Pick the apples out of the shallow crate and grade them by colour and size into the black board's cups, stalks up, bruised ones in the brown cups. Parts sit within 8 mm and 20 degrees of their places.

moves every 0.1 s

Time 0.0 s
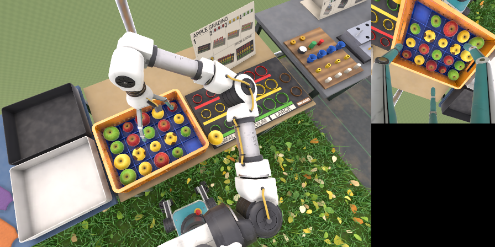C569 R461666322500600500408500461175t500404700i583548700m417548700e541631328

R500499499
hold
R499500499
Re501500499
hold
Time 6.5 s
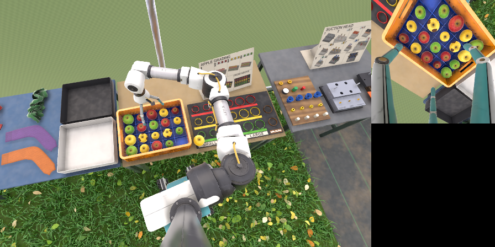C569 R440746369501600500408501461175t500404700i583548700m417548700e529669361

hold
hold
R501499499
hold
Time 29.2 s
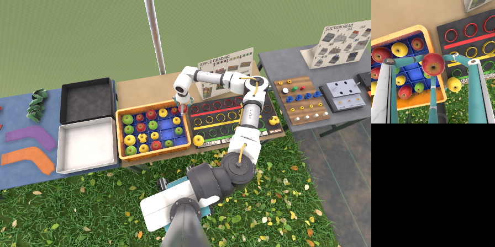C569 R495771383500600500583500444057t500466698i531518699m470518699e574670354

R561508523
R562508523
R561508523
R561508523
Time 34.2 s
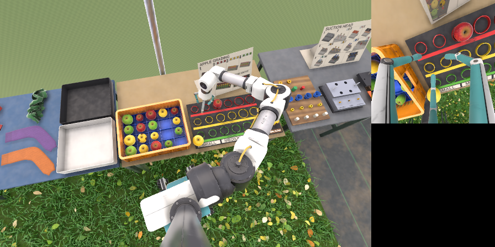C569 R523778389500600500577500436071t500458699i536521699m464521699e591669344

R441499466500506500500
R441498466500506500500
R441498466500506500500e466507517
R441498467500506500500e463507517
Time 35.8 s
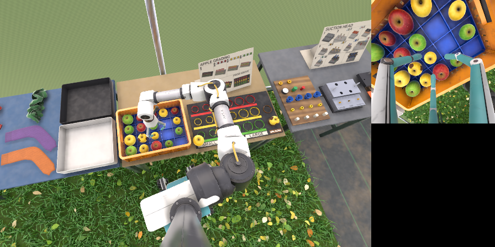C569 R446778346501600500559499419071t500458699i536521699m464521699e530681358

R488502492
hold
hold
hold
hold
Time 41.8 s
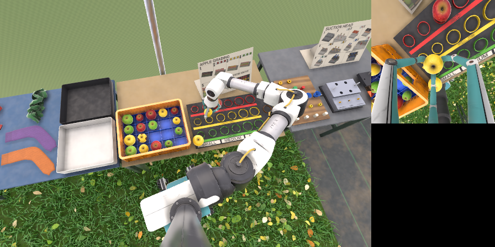C569 R535775376500600500558500419047t500470698i526516699m475515699e604664335

R523547507
R512549503
R504546500
R500541499
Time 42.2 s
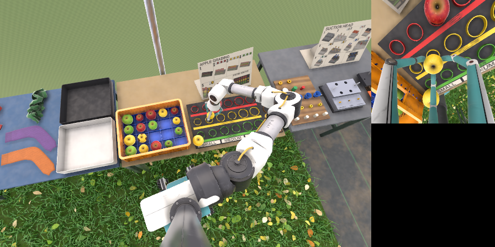C569 R540792378500600499558499419047t500470698i526516699m475515699e602670335

R499533499
R499527498
R500520498
R499514498
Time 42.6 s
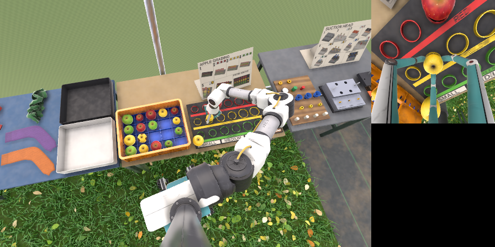C569 R540802378500600499558499419047t500470698i526516699m475515699e598675337

R499507499
R499502499
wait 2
Rt500513497i482489495m517490495
Rt500501500i500500501m500500501
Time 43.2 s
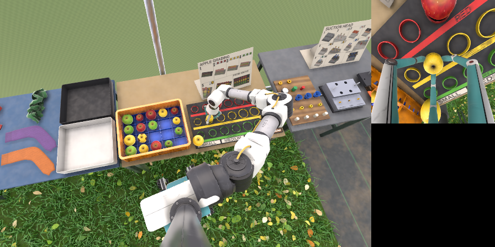C569 R540803378500600500558500419047t500470698i526516699m475515699e598676338

Rt500499500i501500500m499500500
Rt500498500i501500500m499500500
Rt500498500i501500499m499500499
Rt500498500i502501500m498501500
Rt500497500i503501500m498502500
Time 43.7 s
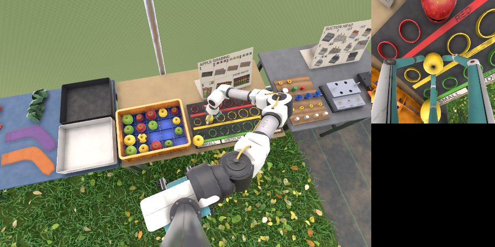C569 R540803378500600500558500419054t500467698i529518699m472517699e598676338

Rt500498500i502501500m498501500
Rm497501500
Rt500499501i501500500
Rt500498501
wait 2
R499486498t500494500i506503500m494503500
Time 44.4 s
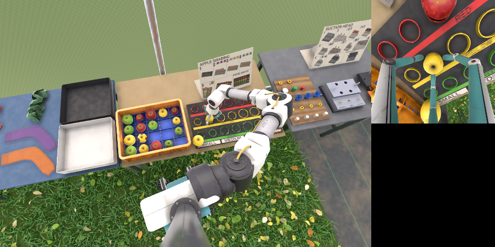C569 R540803378500600500558500419060t500463699i531518699m469518699e598676338

R498472498t500488500i510506500m490506500e509486496
R494455496e512479495
R486446492
R471450484500502499500
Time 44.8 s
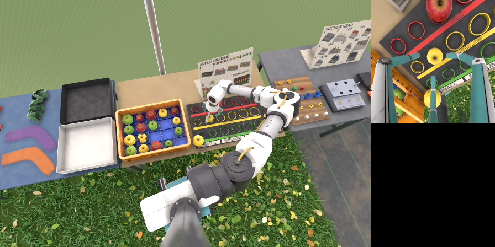C569 R537788376500600500558500419083t500452699i541524699m459524699e601670336

R456459477500504498500
R445473471500506496500
R439483469500508496500i501500501
R438491468499509495500e457509530
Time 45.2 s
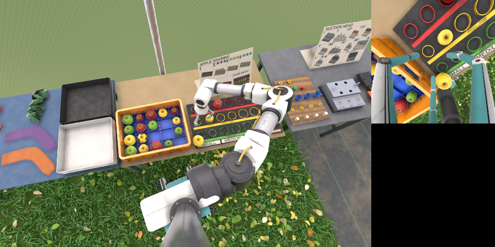C569 R518779367504600501552499414084t500452699i542524699m459524699e595669342

R438494468499509495500e451510530
R438496468500509495500e446511529
R438497467500509495500e443514525
R438497467500509496500e439514522
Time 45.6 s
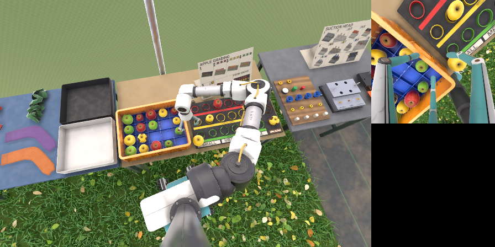C569 R497778356510600499542495409084t500452699i542524700m459524699e575673352

R437496467499510496500
R437497468499510496500
R438497468499510496500
R438497468499509496500
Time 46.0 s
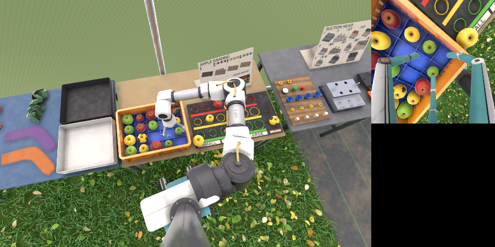C569 R476777344515599497530492405084t500452699i542524700m459524699e552679358

R438496467499509496500
R438497468499508496500
R439497468499507497500
R443498470500505498500
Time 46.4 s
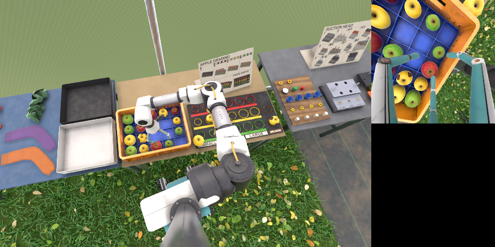C569 R455776333519598494520490403084t500452699i542524700m459524699e528684357

R450498473500503499500
R463500480
R475501486500501500500
R487502492
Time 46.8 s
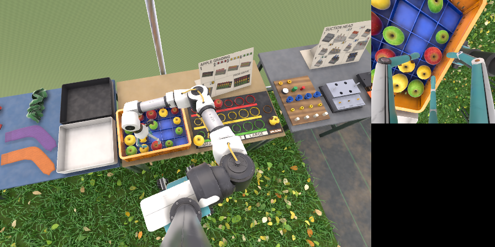C569 R443777327520598493518489402084t500452699i542524700m459524699e513686354

hold
hold
hold
R503511498
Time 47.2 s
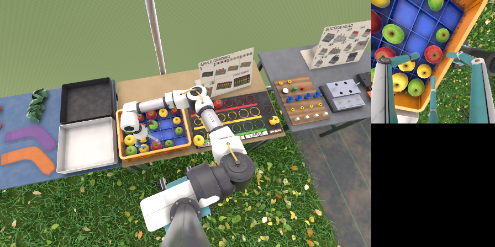C569 R442777327520598493518490402084t500452699i542524700m459524699e512686353

R505525497
R508539496
R509545497
R509543496
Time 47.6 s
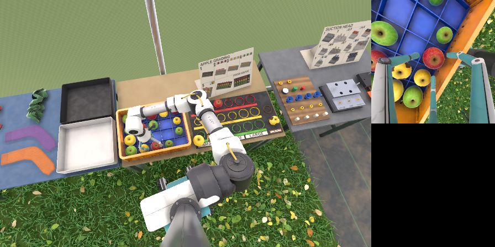C569 R445791326520598493518489402084t500452699i542524700m459524699e513692351

R507537496
R506527497
R504519497
R502510498
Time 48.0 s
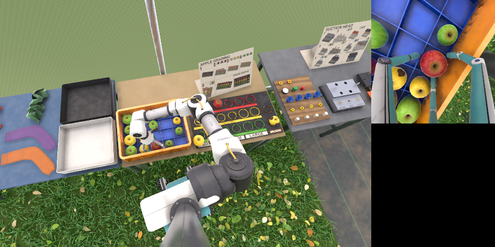C569 R447800325520598493518489402084t500452699i542524700m459524699e514697349

hold
hold
hold
Rt500503501i498499500m502498501
Rt500508501i493496500m507496501
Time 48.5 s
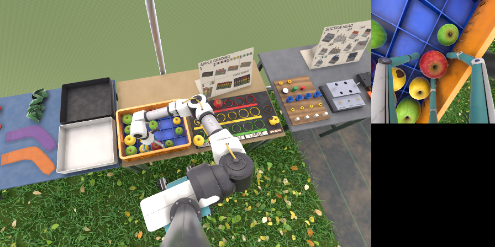C569 R447801325520598493518489402081t500453700i541524700m460523700e514698348

Rt500501500i498499499m502499500
Rt500509498i489494498m511494498
Rt500518496i476486495m523487495
Rt500529494i464479490m535480490
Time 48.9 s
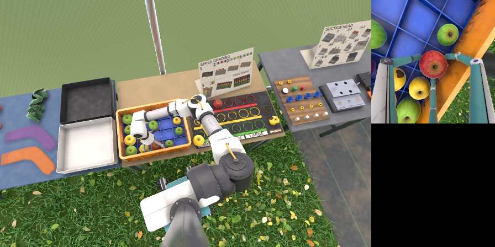C569 R447801325520598493518490402069t500460698i536521699m465520699e514698348

R499498499t500528494i464479489m536480489
R499492499t500527494
R499484499
R499473499e503484509
R500465499
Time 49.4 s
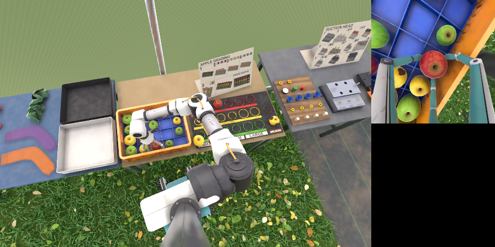C569 R447797325520598493518490402068t500460698i536521699m466520699e514696349

R500459500
R501458499
R502463500
R503472500
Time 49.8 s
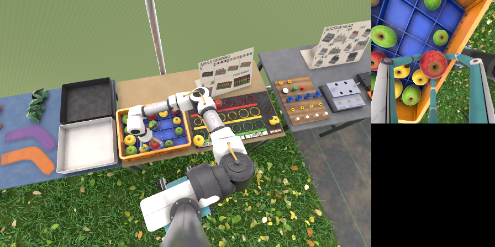C569 R448783325519598493518490402068t500460698i536521699m466520699e516689353

R502484500
R500492499
hold
hold
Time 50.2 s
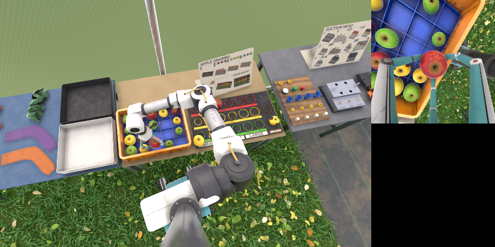C569 R448779326520598493518490402068t500460698i536521699m466520699e517687354

R505487502500499500500
R512476506
R526468514500497500500
R540469520500496500500
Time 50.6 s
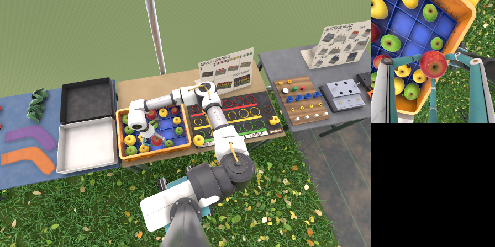C569 R454772329520598494520490403068t500460698i536521699m466520699e522683357

R552477526500493500500
R558487529500492500500
R560496530500490499500
R559502531500488499500
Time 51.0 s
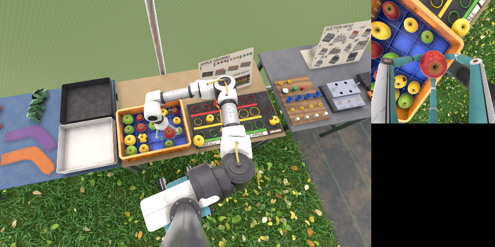C569 R474768340520598496530490405068t500460698i536521699m466520699e542677360

R559504531500487499500
R559505530500486499500
R560505530500486499500e557486490
R560506530500487499500e556485487
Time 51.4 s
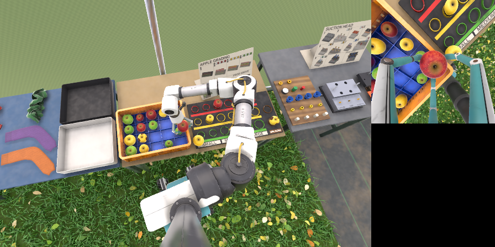C569 R495770351521598499546489412068t500460698i536521699m466520699e562673358

R560505530500487499500e555485484
R559505531501487499500e554487481
R559505530501486500500e552488478
R560505530501486500500
